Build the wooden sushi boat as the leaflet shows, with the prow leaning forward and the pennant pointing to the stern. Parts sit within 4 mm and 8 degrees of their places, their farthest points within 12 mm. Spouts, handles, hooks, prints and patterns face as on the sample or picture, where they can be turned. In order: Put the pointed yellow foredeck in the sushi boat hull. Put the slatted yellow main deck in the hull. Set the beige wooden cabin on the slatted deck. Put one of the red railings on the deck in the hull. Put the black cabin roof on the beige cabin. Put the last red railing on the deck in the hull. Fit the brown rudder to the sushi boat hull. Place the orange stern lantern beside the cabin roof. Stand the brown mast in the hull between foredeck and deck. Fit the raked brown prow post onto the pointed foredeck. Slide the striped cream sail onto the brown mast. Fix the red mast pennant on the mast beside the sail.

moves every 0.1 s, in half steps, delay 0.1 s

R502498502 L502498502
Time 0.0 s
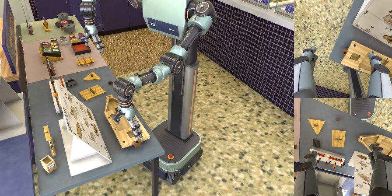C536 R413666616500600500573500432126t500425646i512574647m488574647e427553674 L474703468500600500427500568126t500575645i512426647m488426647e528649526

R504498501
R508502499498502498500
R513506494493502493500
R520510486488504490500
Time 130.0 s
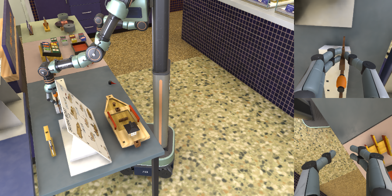C536 R411712708501600500400501509035t500473645i512525646m488525646e489659702 L356730562506600499408505460002t500510645i512491646m488489647e429649563

L486424501495508495500
L489410508491508494500
L502412520487502498500
L515418528488494502500
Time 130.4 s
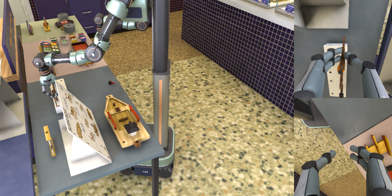C536 R410712708501600500400501509035t500473645i512525646m488525646e489659702 L354714562509599494407506465002t500510645i512491646m488489647e429649565

L537438526493488507500
L552456519502488510500
L575470510512494512500
L589478506520502510500
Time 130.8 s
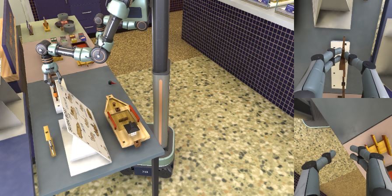C536 R411712708501600499400501509035t500473645i512525646m488525646e490659702 L361702568503600492409500458002t500510645i512491646m488490647e441655563

L595478509517506505500
L592478511510506500500
L575488508501498494500
L555500502496490489500
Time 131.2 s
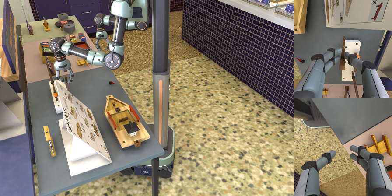C536 R411712708501600500400501509035t500473645i512525646m488525646e489659702 L381698569500600502408500461002t500510645i512491646m488490647e458658556

L536508497496488489500
L522510496497490493500
L511506496
hold
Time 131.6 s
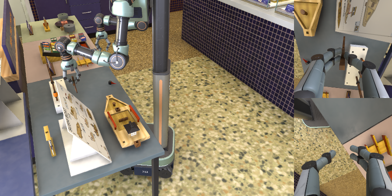C536 R410712708501600499400501509035t500473645i512525646m488525646e489659702 L387699569506600499411505454002t500510645i512491646m488490647e460658557

L504498499
hold
B499501501
Lt500478488m500520490 B493506510
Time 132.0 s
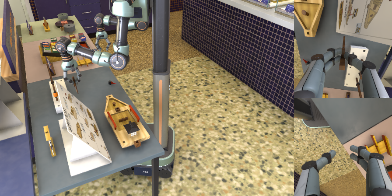C536 R411712708501600499400501509035t500473645i512525646m488525646e489659702 L388700569506600499411505454002t500510645i512491646m488490647e461658556

B482515527
B469524545
B459531558
B455534562
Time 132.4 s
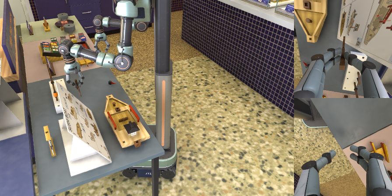C536 R411713694501600499400501500035t500473645i512525646m488525646e492659691 L400700553507600499416505446002t500510645i512491646m488490647e480658543

B456533561
B462529553
B473520539
B488509519
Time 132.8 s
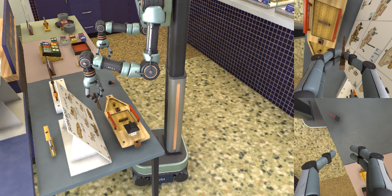C536 R420712662500600500401500484035t500473645i512525646m488525646e497659677 L433700522506600501426505433002t500510645i512491646m488490647e507658529

hold
hold
hold
hold
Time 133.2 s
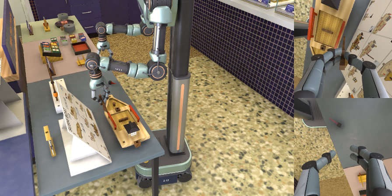C536 R419713662501600500402501482035t500473645i512525646m488525646e497659677 L434699522506600500427505432002t500510645i512491646m488490647e508658529

hold
hold
hold
hold
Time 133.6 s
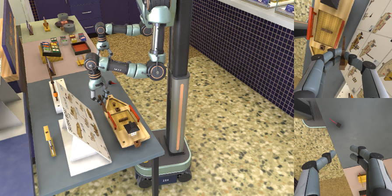C536 R420712661500600500402500482035t500473645i512525646m488525646e497659677 L436699520506600501427505432002t500510645i512491646m488490647e509658529

hold
hold
L507500493
L515500483500502500500
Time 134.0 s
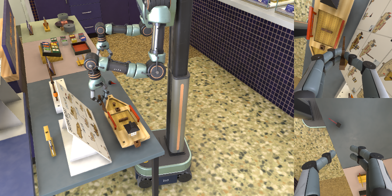C536 R419712661501600500402501482035t500473645i512525646m488525646e497659677 L435700521506600501427505432002t500510645i512491646m488490647e509658528

L524502465500504500500
L532506451500504500500
L543510435500506500500
L553512423500508500500
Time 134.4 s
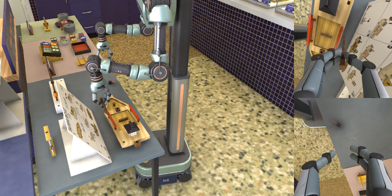C536 R420712661501600500402501482035t500473645i512525646m488525646e497659677 L440701513506600500425505434002t500510645i512491646m488490647e516654516

L562512419500510500500
L569514420500510500500
L574512425498512500500
L577512435498512500500
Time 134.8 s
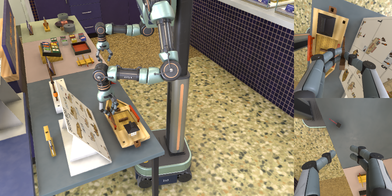C536 R420712661501600500402501482035t500473645i512525646m488525646e497659677 L452704496507600500421505439002t500510645i512491646m488490647e530638494

L583512446498512500500
L589516453500514500500
L587522465500514500500
L582534472500512500500
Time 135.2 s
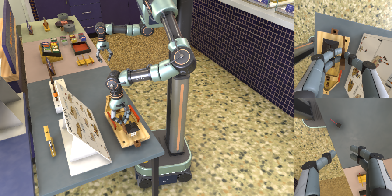C536 R420712661501600500402501482035t500473645i512525646m488525646e497659677 L470708484507600498415505447002t500510645i512491646m488490647e538612478

L567550479498512500500
L552562484498512500500
L533566492500510500500
L520560498500508500500
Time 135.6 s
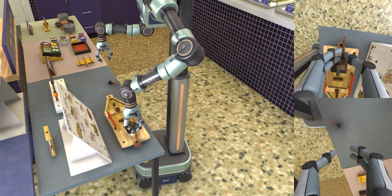C536 R419712661501600500402501482035t500473645i512525646m488525646e497659677 L482719480506600497411504454002t500510645i512491646m488490647e544616482

L509544502498506500500
L502528502
L500512502
hold
